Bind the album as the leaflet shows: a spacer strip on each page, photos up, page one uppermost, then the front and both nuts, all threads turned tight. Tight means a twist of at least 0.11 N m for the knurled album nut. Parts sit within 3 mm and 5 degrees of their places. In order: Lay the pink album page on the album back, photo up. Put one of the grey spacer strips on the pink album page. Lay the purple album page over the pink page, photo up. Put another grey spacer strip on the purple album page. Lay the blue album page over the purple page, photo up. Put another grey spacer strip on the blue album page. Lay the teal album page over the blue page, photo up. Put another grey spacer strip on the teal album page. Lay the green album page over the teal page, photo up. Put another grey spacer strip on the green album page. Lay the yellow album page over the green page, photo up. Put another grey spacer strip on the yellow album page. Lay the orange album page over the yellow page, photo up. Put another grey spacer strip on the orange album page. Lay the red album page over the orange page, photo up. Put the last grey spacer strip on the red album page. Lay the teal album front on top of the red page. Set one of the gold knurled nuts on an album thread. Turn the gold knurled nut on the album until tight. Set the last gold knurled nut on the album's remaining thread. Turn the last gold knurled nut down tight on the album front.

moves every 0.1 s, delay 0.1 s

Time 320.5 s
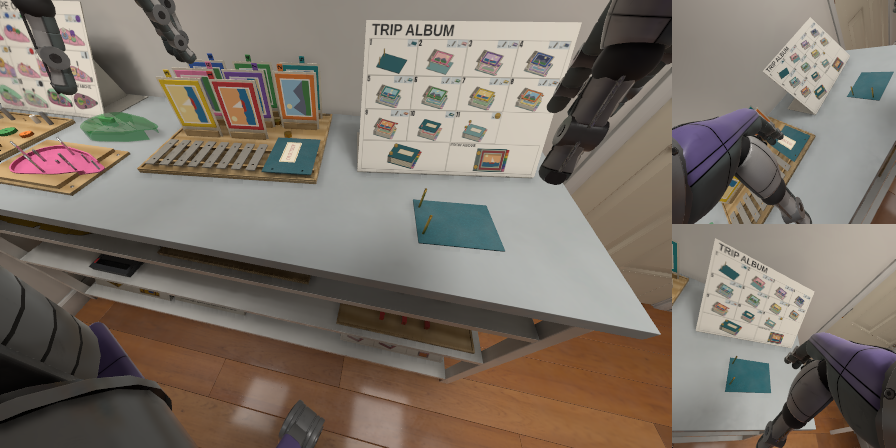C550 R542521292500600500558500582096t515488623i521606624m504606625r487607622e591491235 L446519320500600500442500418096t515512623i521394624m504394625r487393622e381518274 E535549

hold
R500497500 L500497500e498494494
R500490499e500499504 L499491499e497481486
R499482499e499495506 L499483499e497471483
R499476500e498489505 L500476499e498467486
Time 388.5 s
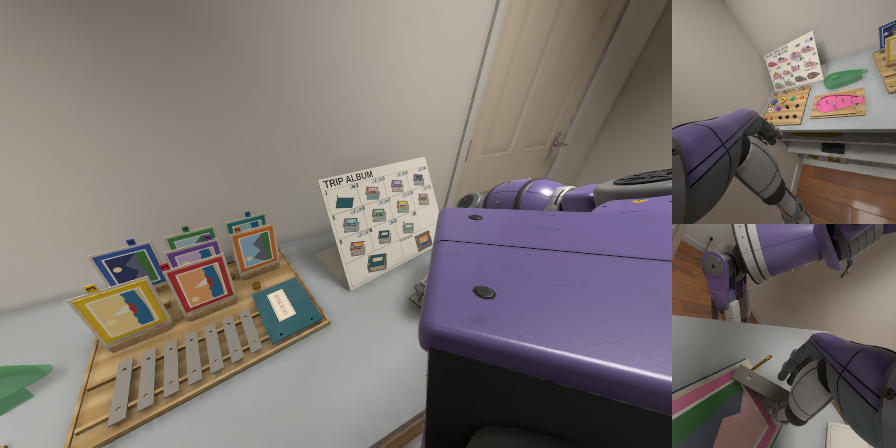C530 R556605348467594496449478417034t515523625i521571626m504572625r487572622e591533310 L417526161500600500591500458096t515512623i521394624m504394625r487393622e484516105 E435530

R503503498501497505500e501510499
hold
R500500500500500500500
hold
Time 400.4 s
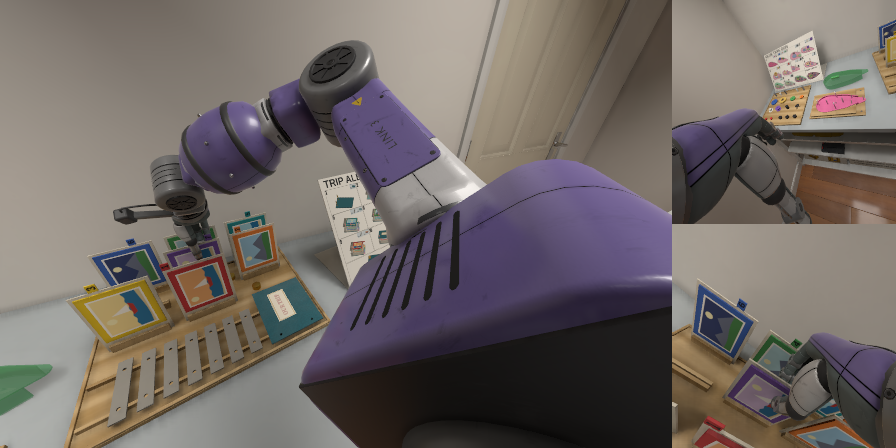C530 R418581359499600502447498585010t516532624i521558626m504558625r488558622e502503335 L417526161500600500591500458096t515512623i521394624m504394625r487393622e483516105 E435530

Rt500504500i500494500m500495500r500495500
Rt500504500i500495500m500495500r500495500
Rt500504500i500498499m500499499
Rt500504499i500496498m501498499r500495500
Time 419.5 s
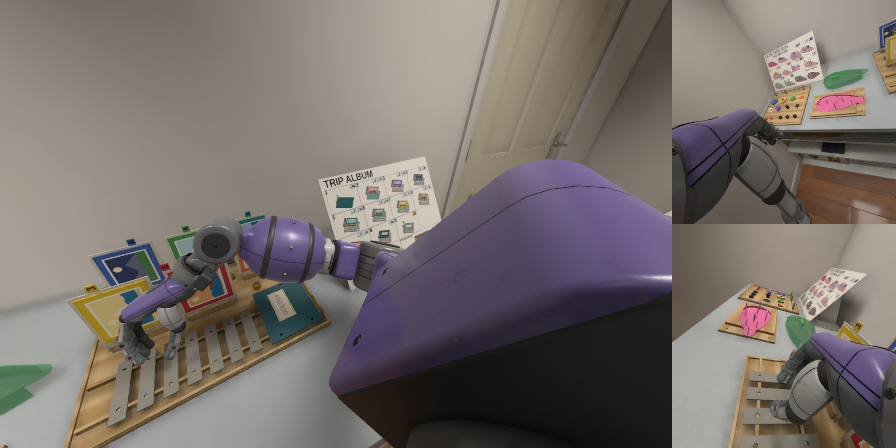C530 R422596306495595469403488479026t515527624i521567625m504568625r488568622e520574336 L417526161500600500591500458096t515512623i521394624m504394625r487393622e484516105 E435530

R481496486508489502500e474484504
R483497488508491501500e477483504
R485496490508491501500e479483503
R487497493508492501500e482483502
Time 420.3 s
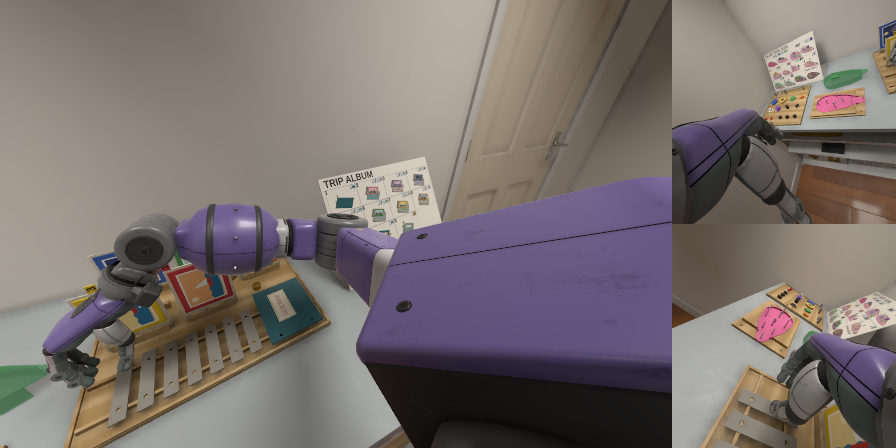C530 R409594299497600491413493452026t515527624i521567625m504568625r488568622e501561339 L417526161500600500591500458096t515512623i521394624m504394625r487393622e484516105 E435530

R495498501505497500500e493490501
R496498501504498500500e495492500
R497499500502498500500e497494500
hold
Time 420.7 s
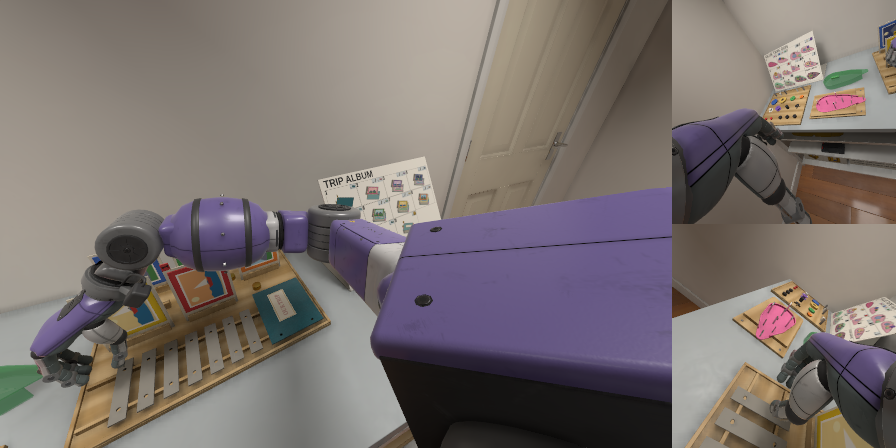C530 R407593300498600498415497448026t515527624i521567625m504568625r488568622e497556339 L417526161500600500591500458096t515512623i521394624m504394625r487393622e483516105 E435530

hold
hold
R500503500501500500500
R500508500
R500516500
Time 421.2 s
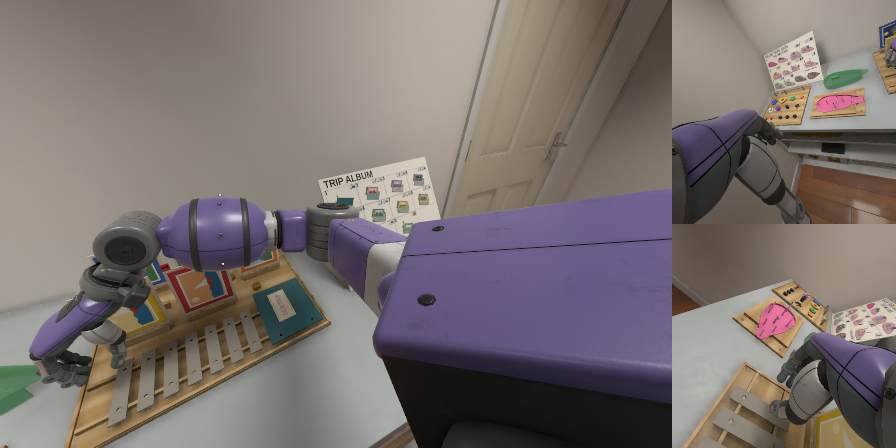C530 R407594300498600499415497447026t515527624i521567625m504568625r488568622e497555339 L417526161500600500591500458096t515512623i521394624m504394625r487393622e484516105 E435530

R500521501
R500515500
hold
hold
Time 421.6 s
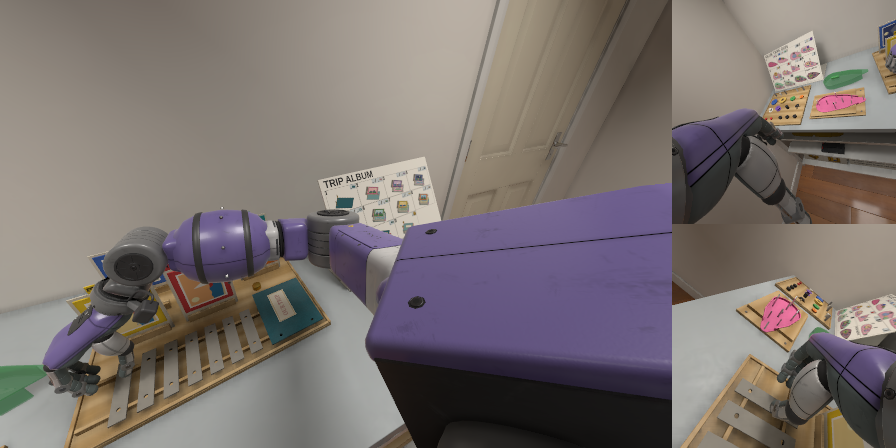C530 R407601300498600499415497447026t515527624i521567625m504568625r488568622e497558338 L417526161500600500591500458096t515512623i521394624m504394625r487393622e484516105 E435530

hold
R500510500
R500521500
R500522500
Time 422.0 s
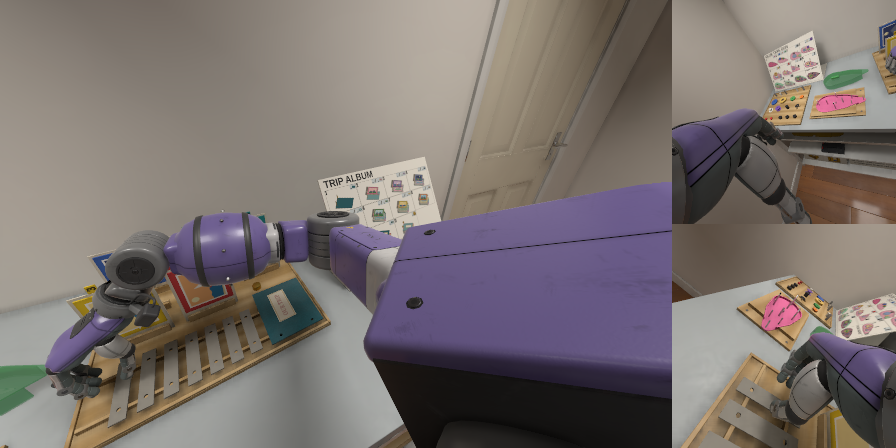C530 R407604300498600499415497447026t515527624i521567625m504568625r488568622e497559338 L417526161500600500591500458096t515512623i521394624m504394625r487393622e484516105 E435530

R500515500
R499510499
R497506498t500501500i500498500m500497500r500496500
R497503499t500503500i500496500m500495500r500494500
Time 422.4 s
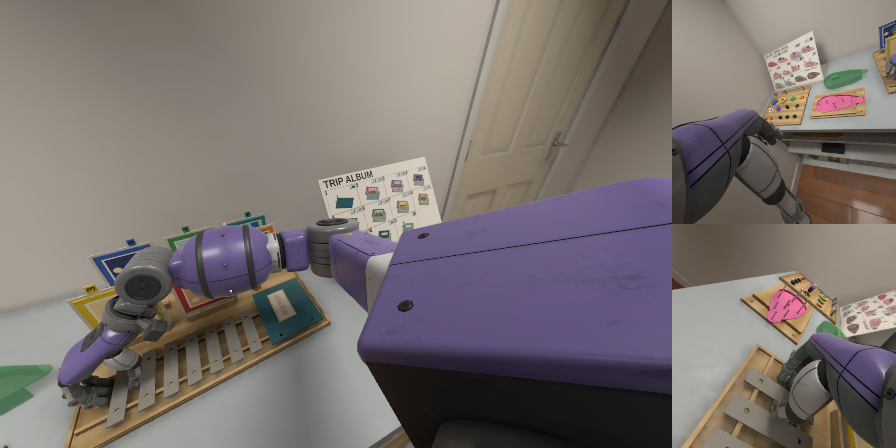C530 R407610300498600499415497447026t515527624i521567625m504568625r488568622e498562337 L417526161500600500591500458096t515512623i521394624m504394625r487393622e484516105 E435530

R499501500i500496500r500494500
Rt500503500i500496500m500495500r500494500
Rt500498500i500498500m500495500r500494500
Rt500501500i500499500m500500499r500496499
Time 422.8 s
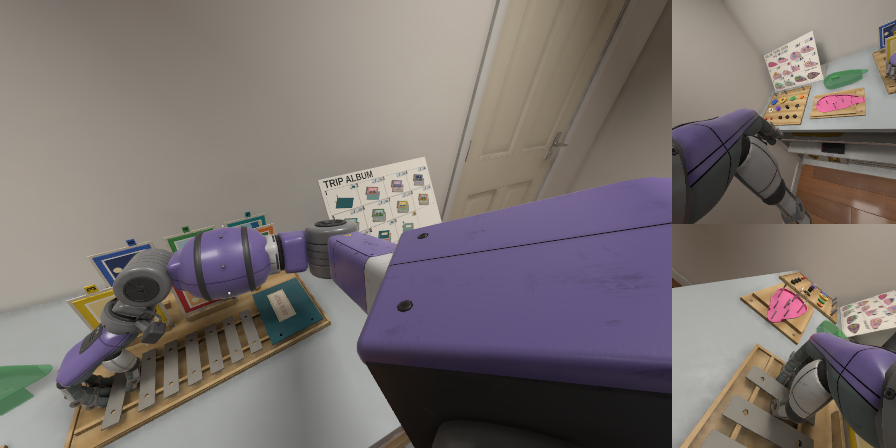C530 R406610299498600499415497447020t515528624i521563625m504562626r488561622e497563336 L417526161500600500591500458096t515512623i521394624m504394625r487393622e484516105 E435530

Rt500506498i500498499m500500499r500498499
Rt500509498i500497499
Rt500509498m500499500r500501500
Rt499507499i499496499
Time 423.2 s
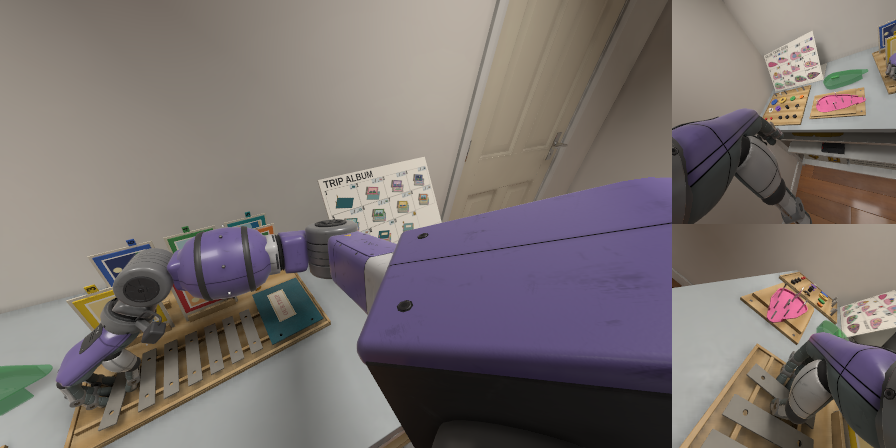C530 R406610299498600499415497447019t516529624i521563625m504562625r488559622e497563336 L417526161500600500591500458096t515512623i521394624m504394625r487393622e484516105 E435530

Rr500499500
Rm500498499
Ri500496499
R500498500
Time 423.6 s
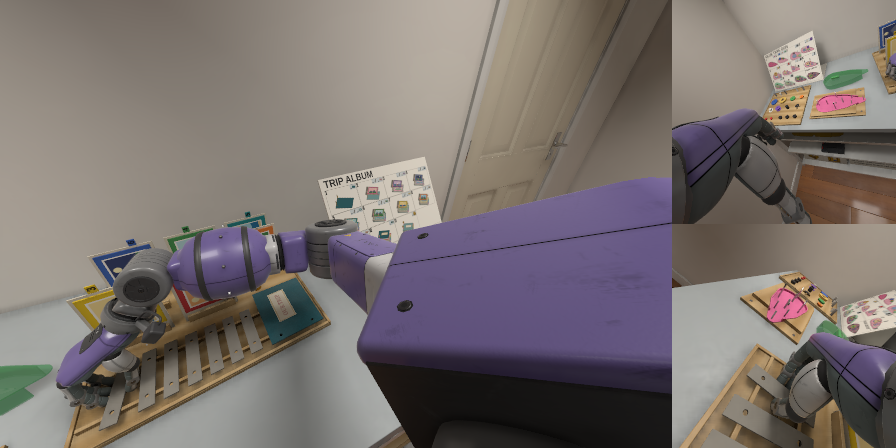C530 R406610299498600499415497447019t515529624i521563625m504562625r488560622e497563336 L417526161500600500591500458096t515512623i521394624m504394625r487393622e484516105 E435530

R500487500
R503475501
R518470505
R535472510500499500500e533481517
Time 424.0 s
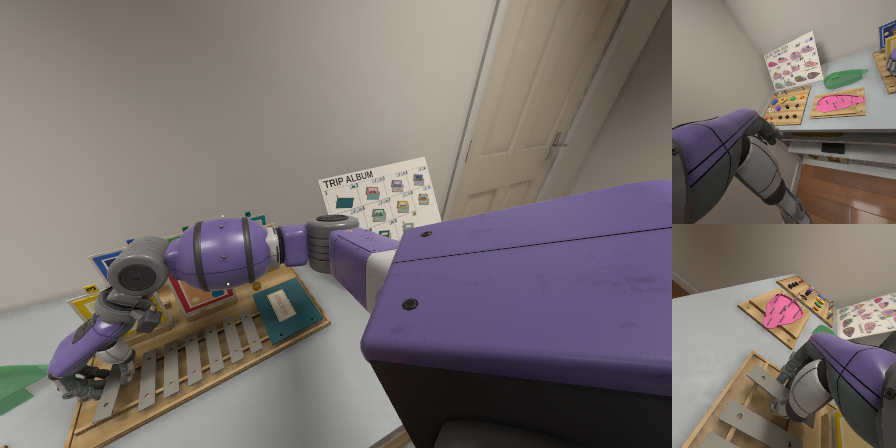C530 R407603300497600499415497447019t515529624i521563625m504562625r488560622e498561337 L417526161500600500591500458096t515512623i521394624m504394625r487393622e484516105 E435530

R551481515
R562491518
R565496519
R566498519
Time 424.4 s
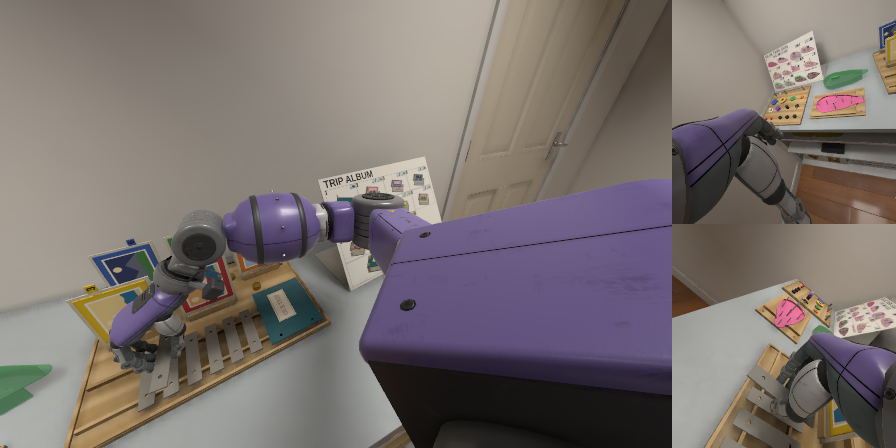C530 R430596306497600499416497447019t515529624i521563625m504562625r488560622e517553344 L417526161500600500591500458096t515512623i521394624m504394625r487393622e484516105 E435530

R567498519
R567497518499499500500
R566497518
R565497519500499499500e559456473
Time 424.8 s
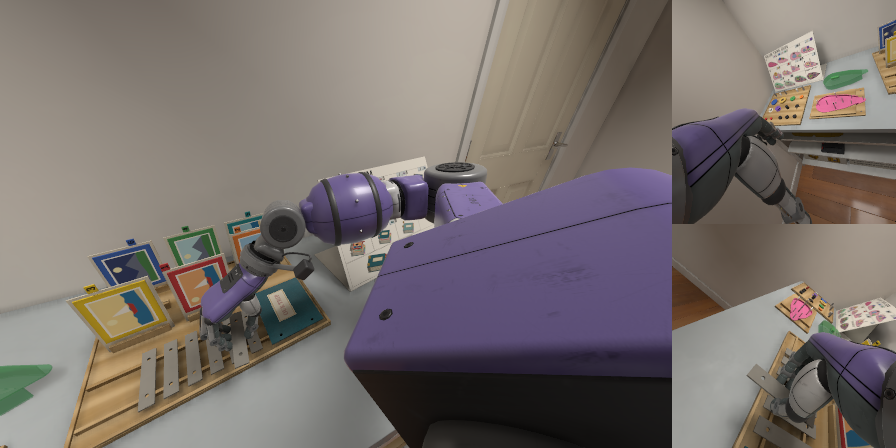C530 R459594315496600499416496446019t515529624i521563625m504562625r488560622e548539343 L417526161500600500591500458096t515512623i521394624m504394625r487393622e483516105 E435530

R566497520
R567497519
R566497519
R567497520499499499500
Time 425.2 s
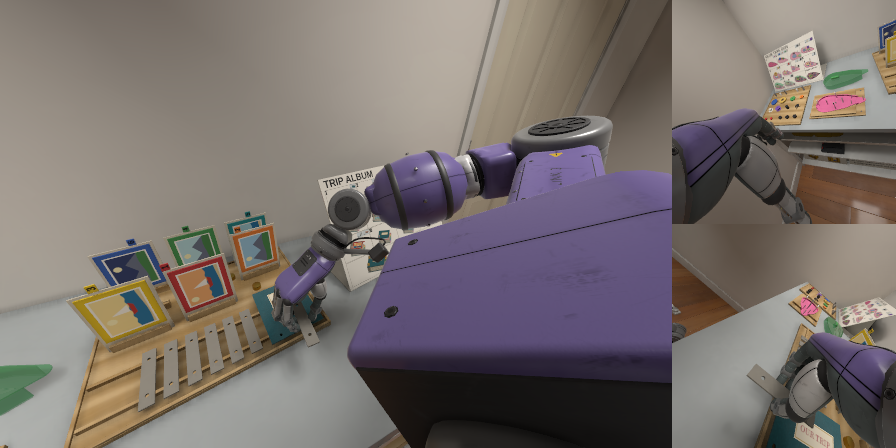C530 R487593323496600499416497446019t515529624i521563625m504562625r488560622e572521329 L417526161500600500591500458096t515512623i521394624m504394625r487393622e484516105 E435530

R566497519
R565497519
R567497520
R567498520500499500500
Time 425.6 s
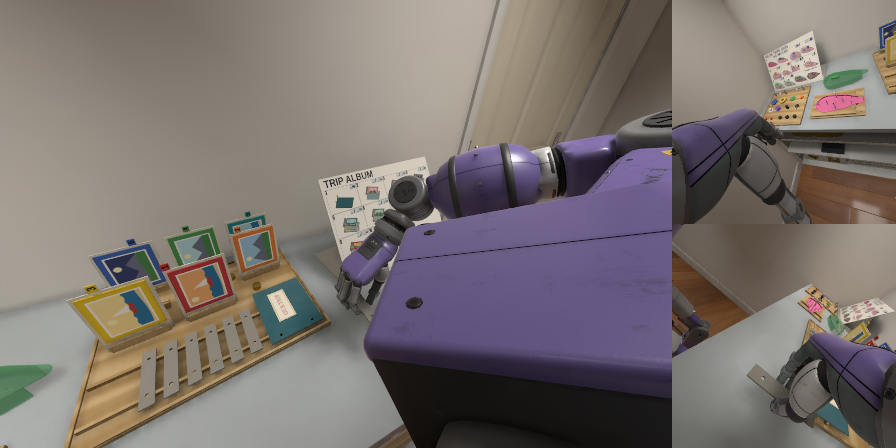C530 R515591331496600499417496445019t515529624i521563625m504562625r488560622e588516310 L417526161500600500591500458096t515512623i521394624m504394625r487393622e484516105 E435530

R567498519
R566498519
R562503518
R554511516
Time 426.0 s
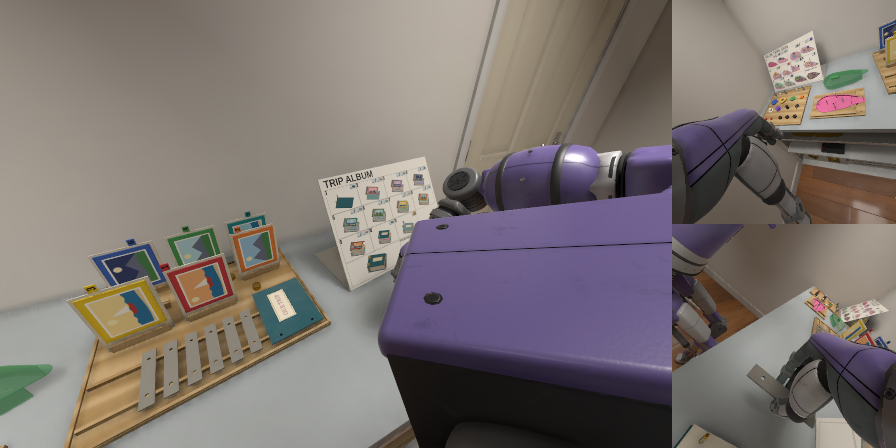C530 R543590339495600499417495444019t515529624i521563625m504562625r488560622e595517298 L417526161500600500591500458096t515512623i521394624m504394625r487393622e483516105 E435530

R536518511499499498500
R516522505
R504515502500499499500
hold
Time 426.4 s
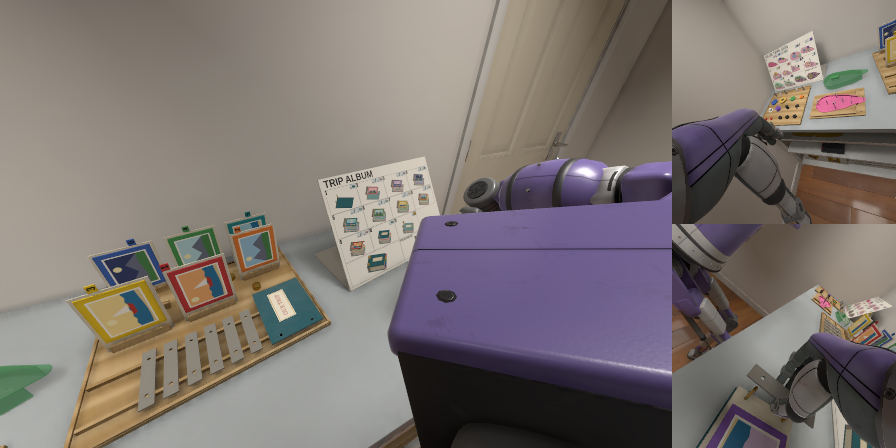C530 R556598343496600497418495444019t515529624i521563625m504562625r488560622e596521298 L417526161500600500591500458096t515512623i521394624m504394625r487393622e484516105 E435530

hold
hold
R500501500
R500502500501497499500
R500503500502494498500
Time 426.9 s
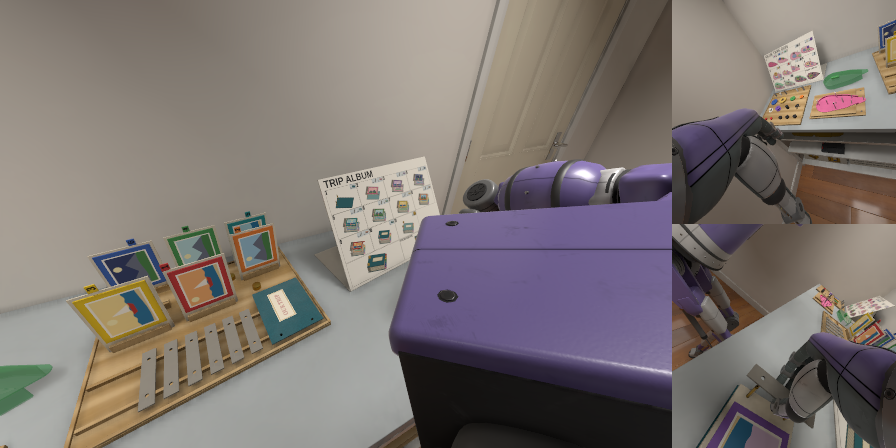C530 R556599343496600498418496443019t515529624i521563625m504562625r488560622e596522298 L417526161500600500591500458096t515512623i521394624m504394625r487393622e484516105 E435530

R499503501502492498500
R499503501502493498500
R500503500501496498500
R500503500
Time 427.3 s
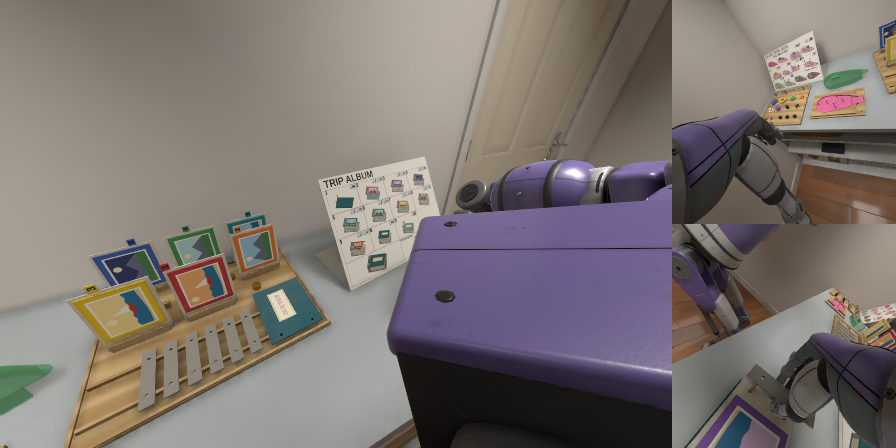C530 R556600343499600501424500435019t515529624i521563625m504562625r488560622e595521300 L417526161500600500591500458096t515512623i521394624m504394625r487393622e484516105 E435530

R500503500
R500503500
R500504500
R500504500
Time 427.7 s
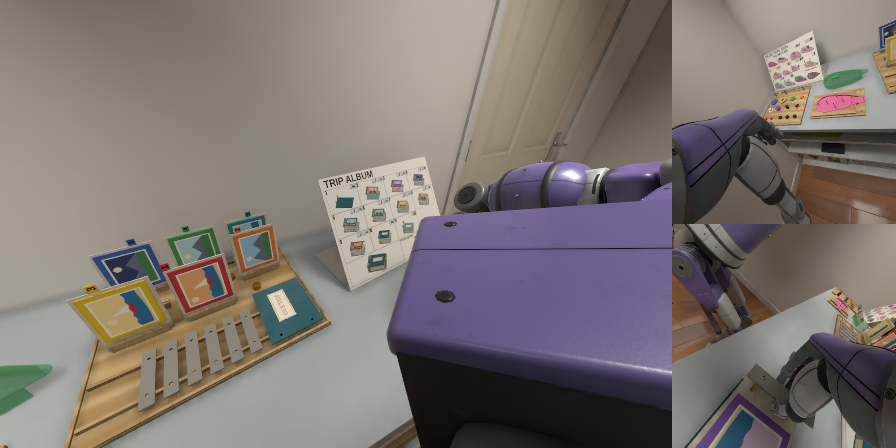C530 R556601343500600501425501434019t515529624i521563625m504562625r488560622e595522301 L417526161500600500591500458096t515512623i521394624m504394625r487393622e484516105 E435530

R500503500
hold
hold
hold
Rt499503499i500498500m500499500
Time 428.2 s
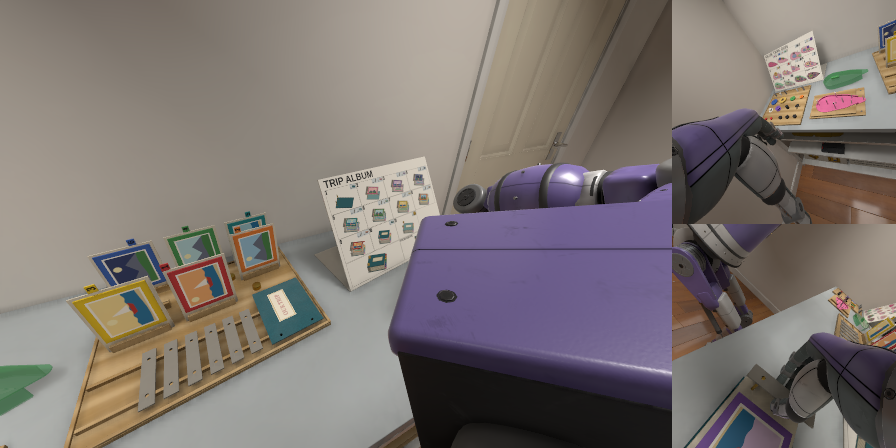C530 R556602343500600501425501434019t515529624i521563625m504562625r488560622e595522301 L417526161500600500591500458096t515512623i521394624m504394625r487393622e484516105 E435530

Rt500499500i500499500m500499500r500499500
Ri500501500m500501500r500501500
Rt500499500i500502500m500502500r500502500
Rt500498500i500503500m500503500r500503500
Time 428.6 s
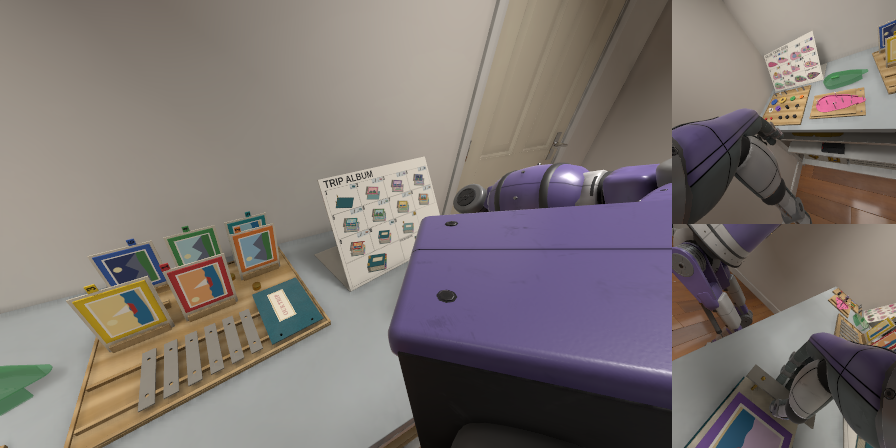C530 R556602343500600501425501434021t515527624i521564626m504562625r488560622e595522301 L417526161500600500591500458096t515512623i521394624m504394625r487393622e484516105 E435530

Rt500497500i500503500m500503500r500504500
Rt500498500i500503500m500504500r500506500
Rr500507499
hold
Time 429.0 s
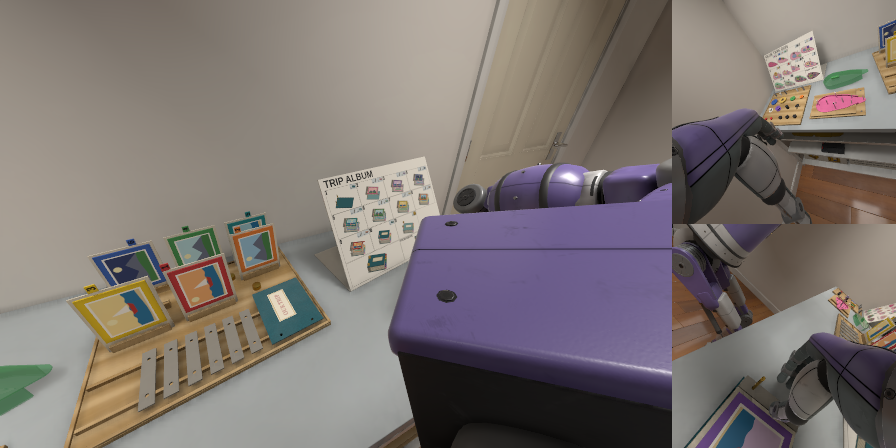C530 R556602343500600501425501434027t515525624i521568626m504567625r488566622e595522301 L417526161500600500591500458096t515512623i521394624m504394625r487393622e484516105 E435530

Rm500501500r500502500
hold
hold
Re502504497
Re504511496
